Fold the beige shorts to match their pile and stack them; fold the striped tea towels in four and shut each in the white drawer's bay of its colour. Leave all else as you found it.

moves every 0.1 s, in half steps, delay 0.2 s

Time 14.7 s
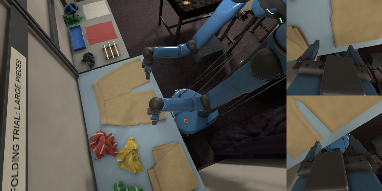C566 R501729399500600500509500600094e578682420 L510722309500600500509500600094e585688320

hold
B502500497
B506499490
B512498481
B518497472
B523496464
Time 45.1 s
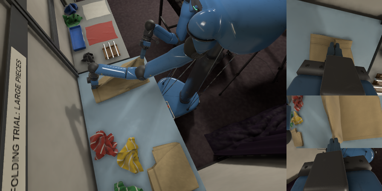C566 R488713424473578443470549582003e566715473 L392736373466593488466500594006e492686373

R490542535509494491500 L496516509
R491544534509494491500 L496516509500500504500
R490546533510494490500 L496516509498500505500
R491546530510494490500 L496516509
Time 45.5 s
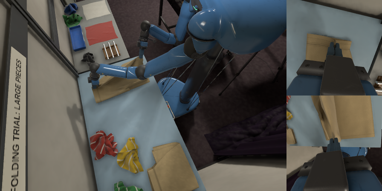C566 R486722432482583448469546583003e564715473 L391740375464592487466500594006e492686374

R493548529510494490500 L494516510499500503500
R492548527510494490500 L496518509498500505500
R493546524509496491500 L498520508
R495544521509496491500 L498518508499502503500
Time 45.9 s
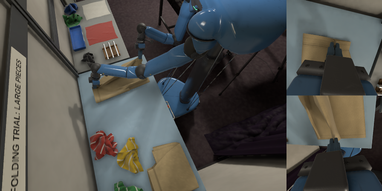C566 R483732439491588453469542585003e561715473 L390743377462591486466500594006e492686375

R495542521510496493500 L498518508500500504500
R496538518510496493500 L498518508
R496534514508496493500 L497518506499500503500
R497532511507498496500 L498514505
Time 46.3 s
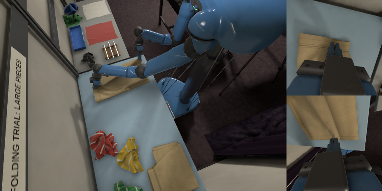C566 R482743444499591459468539587003e558714473 L389748379459590485466500594006e492687376

R497526511507498496500 L500514504
R499520507505498497500 L499510503499500503500
R500514504504500498500 L498506501
R499508503504500498500 L498506501
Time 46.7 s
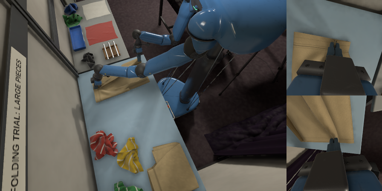C566 R481750447504593464468535588003e556714473 L389751381458590485466500594006e492686377

hold
L500502500
hold
hold
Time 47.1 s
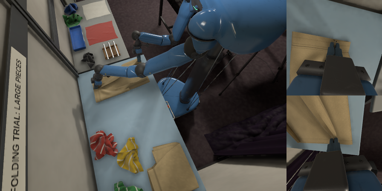C566 R481752448505594466468534588003e556714473 L389752381457589485466500594006e491686377

R501500502500500500512 L500502500500500500508
R501500502500500500516 L500502500500500500512
R500500500503500501500 L498502501
R498500501504500500520 L498502501500500500509
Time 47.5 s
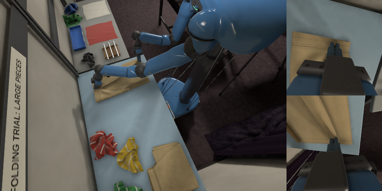C566 R481752448505594466468534588003e556714473 L389752381457589485466500594007e491686377

R499502503507500501500 L499500503
R500502504508500502504 L499500503501502502504
R498500505508498502500 L498500505
R498500508510498501504 L498500505501500502504
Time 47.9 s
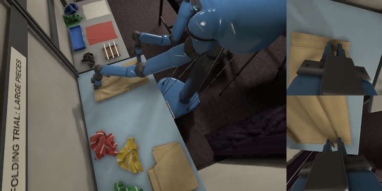C566 R481752448504595470468530590026e556714473 L388752382457589485466499594026e491685378

R496502509510500501500 L498500508503500501500
R497502511510500501504 L497502511503500501504
R496502514512500501500 L496500514504500503500
R496500514513500502504 L496500514504500503504
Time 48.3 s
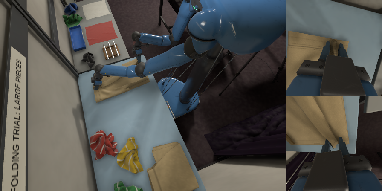C566 R480753450503597477467523591034e555714473 L388753383456589486466498594034e491685378

R494500515513500502500 L496500514502500504500
R495502516512500501504 L494500515502500504504
R494502519510500501500 L493502517504500503500
R492502523511500503500 L494502522505500504500
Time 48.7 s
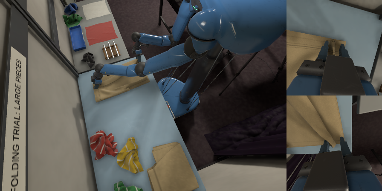C566 R479753453502599486466514593042e555714472 L387752386454588488466495594042e491685379

R492502527513500502500 L493500524506500506500
R493502529513500502500 L494502526507500505500
R491502530512500501500 L492502527507500505500
R489502531512500501503 L491502530505500504500
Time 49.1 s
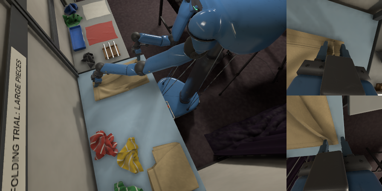C566 R477753458500600494466505594042e554714472 L386752391451587491466491594042e491684380

R489502531510500501500 L492504527505500504500
R490500528508500502500 L493504524505500504500
R493500520505500502500 L494504519505500504500
R497500511504500500500 L498504513
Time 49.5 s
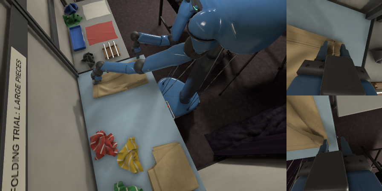C566 R475754465499600502466498594042e553714472 L384752396448585493466487593043e489682382

R498500505
L499506503
hold
hold
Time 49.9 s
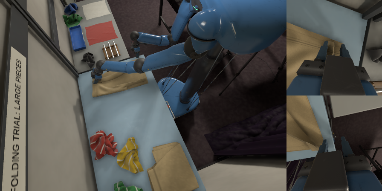C566 R474754467499600505466495594045e553714472 L383752399447585494467485593043e489682384

hold
hold
R499492498498500501500 L502500499502500499500
R499484498496500502500 L502492499504500498500
R499470498493498504500 L502478499504500495503
